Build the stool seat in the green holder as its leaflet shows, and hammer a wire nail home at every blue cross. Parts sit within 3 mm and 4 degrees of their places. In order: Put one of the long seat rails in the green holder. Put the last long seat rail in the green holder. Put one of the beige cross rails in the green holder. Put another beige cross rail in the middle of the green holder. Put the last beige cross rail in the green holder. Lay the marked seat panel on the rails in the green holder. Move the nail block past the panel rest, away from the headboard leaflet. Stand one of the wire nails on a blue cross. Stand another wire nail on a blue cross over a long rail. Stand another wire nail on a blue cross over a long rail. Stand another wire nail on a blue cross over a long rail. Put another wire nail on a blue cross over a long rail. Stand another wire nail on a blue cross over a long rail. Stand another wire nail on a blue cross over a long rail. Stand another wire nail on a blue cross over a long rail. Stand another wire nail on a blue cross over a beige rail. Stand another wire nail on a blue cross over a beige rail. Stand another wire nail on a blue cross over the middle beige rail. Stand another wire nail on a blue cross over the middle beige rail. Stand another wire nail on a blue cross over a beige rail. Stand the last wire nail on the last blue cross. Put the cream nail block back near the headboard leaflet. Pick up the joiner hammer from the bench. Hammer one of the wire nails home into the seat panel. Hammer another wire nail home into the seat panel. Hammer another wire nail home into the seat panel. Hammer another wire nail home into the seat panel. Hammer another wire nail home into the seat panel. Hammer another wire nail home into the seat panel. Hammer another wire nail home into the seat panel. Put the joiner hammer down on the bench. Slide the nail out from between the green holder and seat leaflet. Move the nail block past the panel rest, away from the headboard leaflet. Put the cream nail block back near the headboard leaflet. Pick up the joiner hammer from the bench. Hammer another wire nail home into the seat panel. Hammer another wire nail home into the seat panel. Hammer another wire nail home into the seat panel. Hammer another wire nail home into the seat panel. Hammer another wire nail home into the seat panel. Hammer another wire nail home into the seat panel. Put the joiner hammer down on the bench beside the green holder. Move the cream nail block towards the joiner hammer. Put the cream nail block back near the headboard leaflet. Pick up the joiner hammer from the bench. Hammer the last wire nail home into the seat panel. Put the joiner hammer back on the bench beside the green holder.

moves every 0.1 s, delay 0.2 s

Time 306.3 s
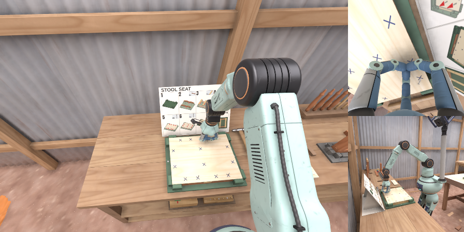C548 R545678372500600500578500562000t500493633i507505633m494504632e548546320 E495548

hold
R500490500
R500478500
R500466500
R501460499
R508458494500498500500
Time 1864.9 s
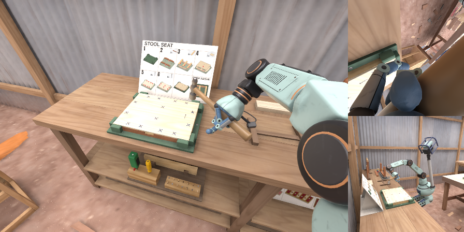C540 R528602342437569463444428459026t500499636i484490578m538478558e559538278 E517541

R501447502510496501500
R497553493478504496500
R496577495473505496500
R501475504508498502500
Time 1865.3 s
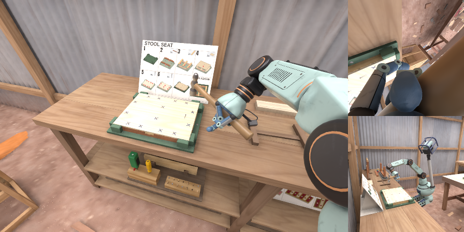C540 R528596343437571469446431453026t500499636i485490577m538478557e559536277 E517541

R504425503519494502500i528523444
R499503498494500498500
R495586492470506495500
R499523500491501499500
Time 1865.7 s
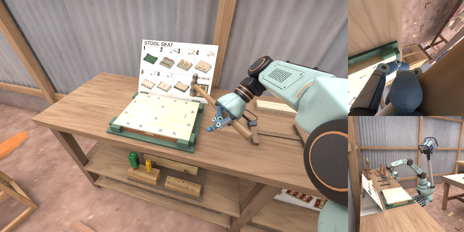C540 R528591344437572471447433448026t500499636i485490577m538478557e559536276 E517541

R506419506524495503500
R500463501505497501500
R496572491473505495500i528524443
R497564497478504497500
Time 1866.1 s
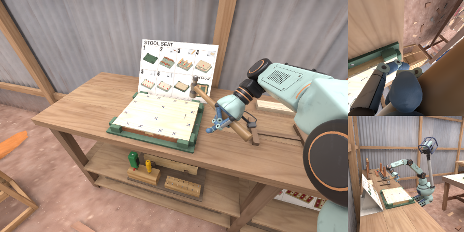C541 R528590344436572473448434447026t500499636i485489577m538478558e559536276 E517541

R503447507516496503500
R503433503515495501500
R498525495488502498500
R496583493471506496500
